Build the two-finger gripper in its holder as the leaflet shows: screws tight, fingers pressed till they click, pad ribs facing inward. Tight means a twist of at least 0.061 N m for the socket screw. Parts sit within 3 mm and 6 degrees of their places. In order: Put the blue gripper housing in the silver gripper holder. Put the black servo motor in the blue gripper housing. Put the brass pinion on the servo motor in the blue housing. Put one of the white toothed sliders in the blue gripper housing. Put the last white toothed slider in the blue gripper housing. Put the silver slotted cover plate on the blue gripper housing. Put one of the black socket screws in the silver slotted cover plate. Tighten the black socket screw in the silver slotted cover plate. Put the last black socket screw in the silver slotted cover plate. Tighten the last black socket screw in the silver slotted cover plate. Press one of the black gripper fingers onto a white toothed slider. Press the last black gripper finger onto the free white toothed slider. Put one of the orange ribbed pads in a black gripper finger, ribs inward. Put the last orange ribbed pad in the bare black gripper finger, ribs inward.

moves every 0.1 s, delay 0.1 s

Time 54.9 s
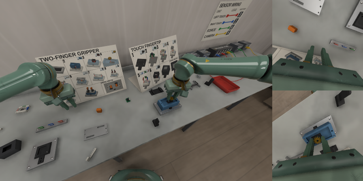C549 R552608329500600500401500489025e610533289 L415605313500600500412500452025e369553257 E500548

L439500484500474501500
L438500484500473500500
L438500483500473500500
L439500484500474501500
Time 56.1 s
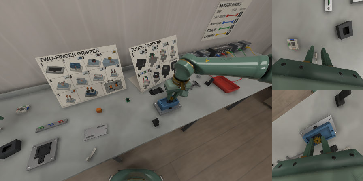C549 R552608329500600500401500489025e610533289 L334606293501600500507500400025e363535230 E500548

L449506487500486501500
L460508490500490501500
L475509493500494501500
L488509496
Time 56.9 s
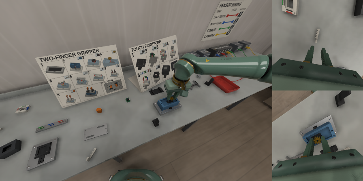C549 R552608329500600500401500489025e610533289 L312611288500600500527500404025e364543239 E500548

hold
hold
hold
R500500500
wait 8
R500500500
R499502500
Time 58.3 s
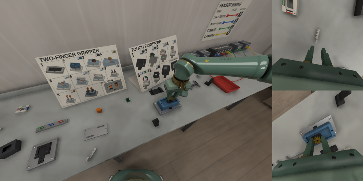C549 R552608329500600500401500489025e610533289 L312611288500600500527500404025e364543239 E500548

R498505500500500499500
R498505500
R499505500
R499505500
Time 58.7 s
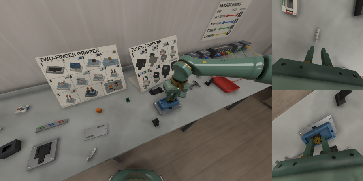C549 R551610329501600500401501489025e609534290 L312611288500600500527500404025e364543238 E500548

R498505500
R498505500
R499505500
R500505500
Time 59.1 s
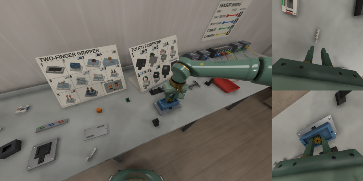C549 R550613329501600500401501489025e608536291 L312611288500600500527500404025e364543239 E500548

R501505499
R501505499
R500505499
R500505500
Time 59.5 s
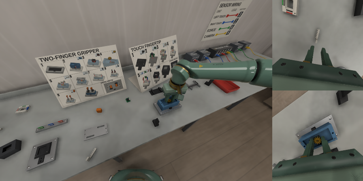C549 R550615329501600500401501489025e608537291 L312611288500600500527500404025e364543239 E500548

R500504500500499499500
hold
R500501499500500500500
hold
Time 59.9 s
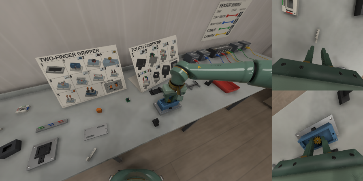C549 R550616329501600500401501488025e607537292 L312611288500600500527500404025e364543239 E500548

hold
L501501501
L503503503
L505506505
L505508505500501500500
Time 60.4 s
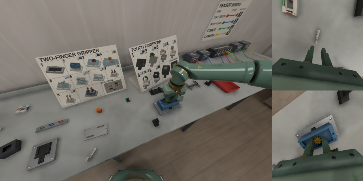C549 R550616329501600500401501489025e607537291 L313612289500600500527500404025e364544239 E500548

L505513505
L504517504
L502517503
L501515501
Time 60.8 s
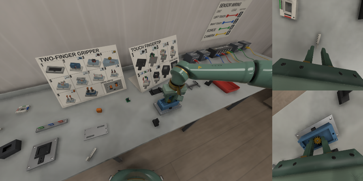C549 R550616329501600500401501489025e607537291 L314617291500600500526500403025e364546240 E500548

L500511500
L500506499
L500503500
hold
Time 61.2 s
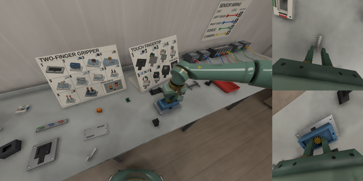C549 R550616329501600500401501489025e607537291 L315622291500600500526500404025e364548242 E500548

hold
L500499499500500500475
hold
hold
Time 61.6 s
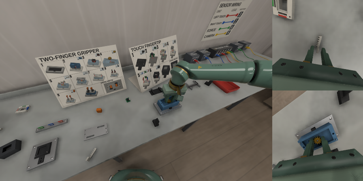C549 R550616329501600500401501489025e607537291 L315623291500600500526500404016e365548242 E500548

hold
hold
hold
R500500500
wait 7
R500500500500500500515 L500492500
R500498500500500500506 L501482500500501500500
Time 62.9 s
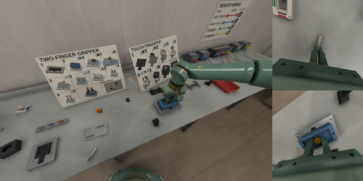C549 R550616329501600499401501489025e607537291 L315622291500600500526500404005e365548242 E500548

R500492499 L506466501500505500500
R500484499500502500500 L515456502500511500500
R500475499500510500500 L532461506500519500500
R500471500500519501500 L548474509500525499500
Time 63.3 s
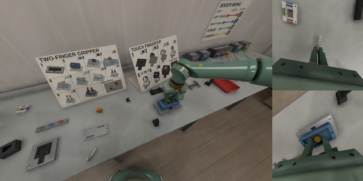C549 R550613329501600499401501489031e608535291 L317610292499600500519500402005e363542236 E500548

R500478500500520501500 L557486511499530499500
R500489500500516500500 L560493511499532499500
L560497511499534498500
R500499500500503500500 L559498511500536498500
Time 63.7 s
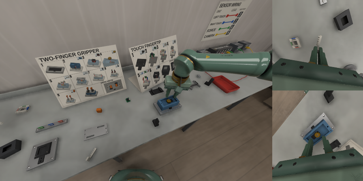C549 R550604329500600500401500515031e609532290 L339603296499600500479500402005e363533229 E500548

L558499511500536499500
R500500499 L559499511500537499500
L558499511499539499500
L557499511500540499500
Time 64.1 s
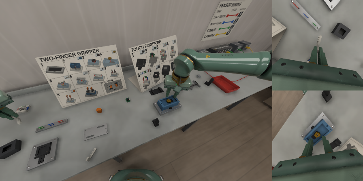C549 R550604329500600500402500517031e609532290 L363602300499600500433499426005e363533229 E500548

L557499511500540499500
L556499511500539499500
L556499511499539500500
L555499510499540500500e506524532
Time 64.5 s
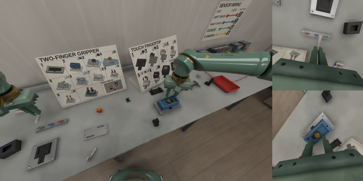C549 R550604329500600500402501517031e609532290 L387602304500600500403500475005e363540236 E500548

L555499510500540499500
L556499510500540499500
L556499510500539500500
L555499510500539500500
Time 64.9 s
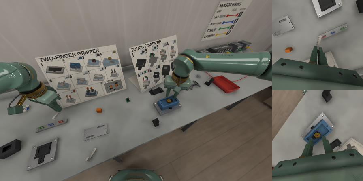C549 R550604329500600500401501517031e609532290 L410601308500600500406500534005e367550251 E500548

L555499510500538500500
L555498510500538500500
L557498510500538499500
L558499510500537499500
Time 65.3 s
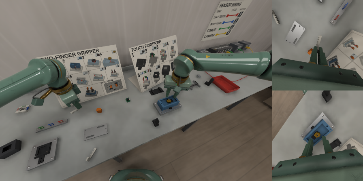C549 R550604329500600500401501517031e609532290 L433601313500600500439500579005e377559269 E500548

L559499510500536500500
L558498510501534500500e547513538
L559498510501533499500e550513533
L559499510500531499500e552511529
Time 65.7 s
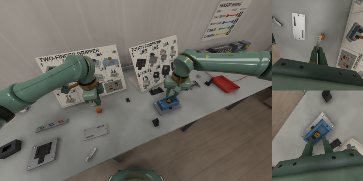C549 R550604329500600500401501517031e609532290 L457600317499600499487501599005e395564286 E500548

L558498510500528500500e552503526
L555498510501525500500e549499522
L542498508501518499500e537499514
L526499504501510499500
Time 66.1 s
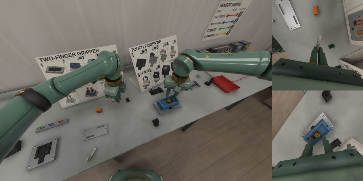C549 R550604329500600500401501517031e609532290 L482600321499600499529501596005e417565298 E500548

L511500502501504499500
hold
hold
hold
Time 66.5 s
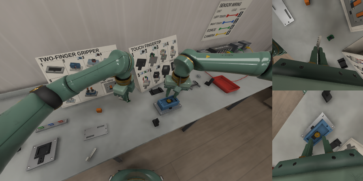C549 R550604329500600500401500517031e609532290 L489600323500600500539500592005e423566300 E500548

B500499501
B500495504
B499489509
B499483513
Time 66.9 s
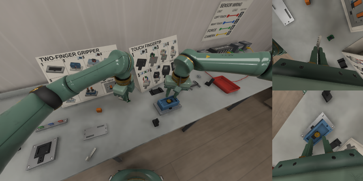C549 R550604329501600499401501517031e609532290 L489600323500600500538500592005e423566300 E500548

B499477518
B499472523
B498467527
B498461531
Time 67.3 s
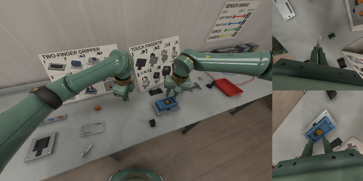C549 R550604329501600499401501517031e609532290 L489600323500600500538500592005e424566299 E500548

B498456534
B498453537
B498449540
B498445543
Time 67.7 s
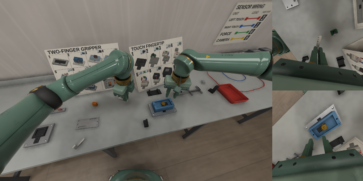C549 R550604329500600499401500517031e607532289 L489600323500600500538500592005e422566301 E500548

B498443545
B498441547
B499439549
B499436551
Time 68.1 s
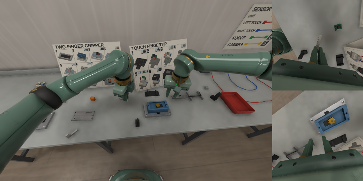C549 R550604329500600500401501517031e607532288 L489600323500600500538500592005e422566301 E500548

B498436550
B498436550
B498437550
B498439548
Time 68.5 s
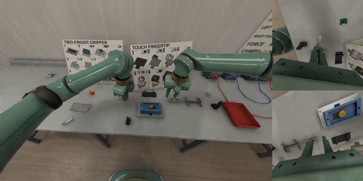C549 R550604329500600500401500517031e607532288 L489600323500600500538500592005e422566301 E500548

B498440547
B499443545
B499446543
B498448541
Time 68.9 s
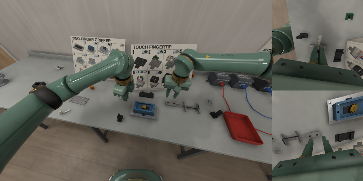C549 R550604329500600500401500517031e607532288 L489600323500600500538500592005e422566301 E500548

B498453538
B498457535
B498461531
B499465527
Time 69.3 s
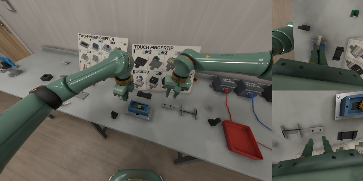C549 R550604329500600499401500517031e608532289 L489600323500600500538500592005e422566301 E500548

B499471522
B499477518
B499483513
B499489509
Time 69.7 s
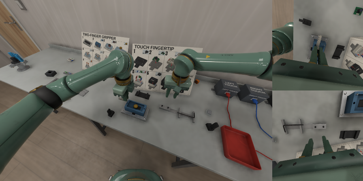C549 R550604329500600499401500517031e608532289 L488600323500600500538500592005e423566300 E500548

hold
hold
hold
hold
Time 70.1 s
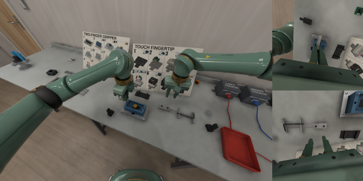C549 R550604329500600499401500517031e609532290 L489600323500600500538500592005e423566299 E500548

hold
L506497499
L515495498
L532496497
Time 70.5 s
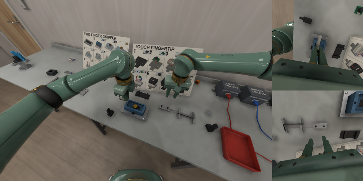C549 R550604329500600499401501517031e609532290 L490599322500600500538500592005e424565300 E500548

L545499497500501500500
L544508497e541507501
L532516497e531517496
L517517498e518518494
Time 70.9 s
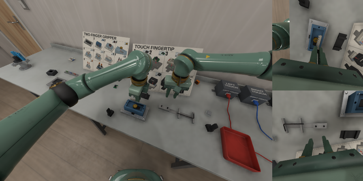C549 R550604329500600500401500517031e608532290 L506601321499600499539501592005e438564302 E500548

L506513499
L501507500
hold
hold
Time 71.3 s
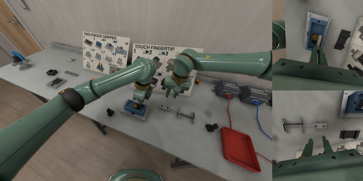C549 R550604329500600500401500517031e609532290 L509606321500600500539500592005e443570300 E500548

L500499499
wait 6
L499501501
L498503502
L497504502
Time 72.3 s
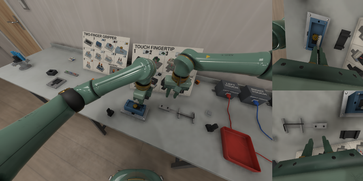C549 R550604329500600499401500517031e609532290 L509606321500600500539500592005e443570300 E500548

L497505501
L499505501
L500504500
L500504499
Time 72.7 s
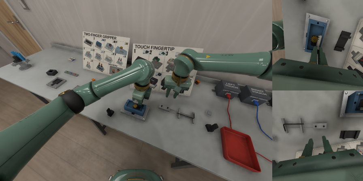C549 R550604329500600499401500517031e609532290 L508608322500600500539500592005e442572299 E500548

L500505499500501500500
L500506500
L500506500
L500504499
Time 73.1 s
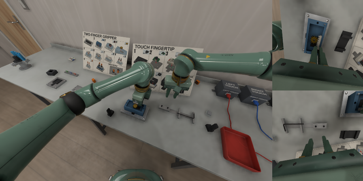C549 R550604329500600500401500517031e609532290 L508610322500600500540500592005e443573298 E500548

L500502499
hold
hold
L500500500
hold
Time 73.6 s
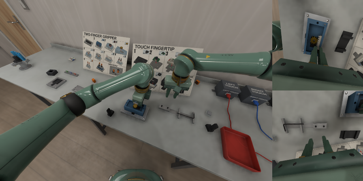C549 R550604329500600500401500517031e609532290 L508611322500600500540500592005e443574298 E500548

hold
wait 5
L500500500500500500514
L500500500500500500509
L500499499
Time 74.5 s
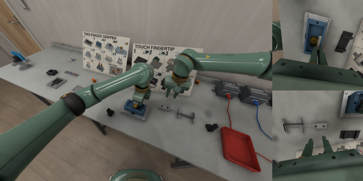C549 R550604329500600500401500517031e609532290 L508611322500600500540500592018e443574298 E500548

L500493499
L498487499
L485479501500496500500
L467473504500492500518
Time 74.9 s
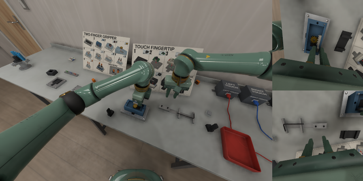C549 R550604329500600499401500517031e609532290 L508609322500600500540500592014e442572299 E500548

L452478506500485500500
L443488507500478500500e448488496
L440497507499473500500e448495489
L439501508499470500500e449496485
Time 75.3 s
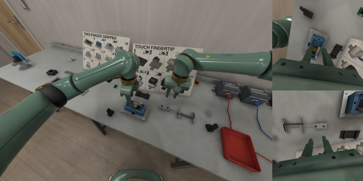C549 R550604329500600499401500517031e609532290 L488600325500600500515499599032e419564299 E500548

L441503508500467500500e452495482
L440504507500465501500e454494480
L442504507499465501500e458493478
L442503507499464500500e462493477
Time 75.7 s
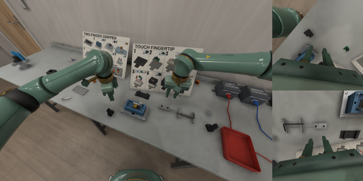C549 R550604329500600499401500517031e609532290 L463602328500600500468500595032e400562291 E500548

L442503507500464500500e465493475
L444503506500465500500e469493476
L443503507500464501500e472493476
L442503507500463501500
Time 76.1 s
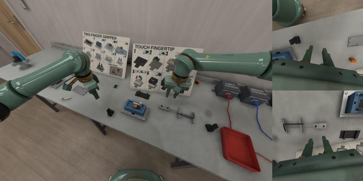C549 R550604329500600500401500517031e609532290 L439603332501600500425500566032e386559281 E500548

L443503507500464500500
L442503507500465500500
L443503507500467500500
L441503507500467501500
